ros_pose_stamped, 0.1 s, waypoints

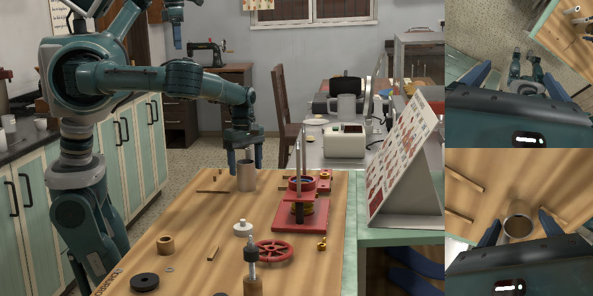R 471 -183 957, 0 0 -100, -91 -41 0, 78. L 316 157 1294, 0 0 -100, 0 -100 0, 110. Base. Camera 243 -1668 1442, 11 96 -27, 99 -13 -6
right_pose: {position: {x: 0.4705, y: -0.1825, z: 0.9568}, orientation: {x: 0.840, y: -0.542, z: 0.001, w: 0.001}}
right_gripper: {position: 0.0782}
left_pose: {position: {x: 0.3160, y: 0.1570, z: 1.2944}, orientation: {x: 1.000, y: 0.001, z: 0.000, w: 0.001}}
left_gripper: {position: 0.1100}
base: {forward: 0.0000, left: 0.0000, turn_left: 0.000}

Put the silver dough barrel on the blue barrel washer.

right_pose: {position: {x: 0.4706, y: -0.1825, z: 0.9571}, orientation: {x: 0.842, y: -0.540, z: 0.005, w: -0.003}}
right_gripper: {position: 0.0435}
base: {forward: -0.0001, left: 0.0003, turn_left: -0.001}
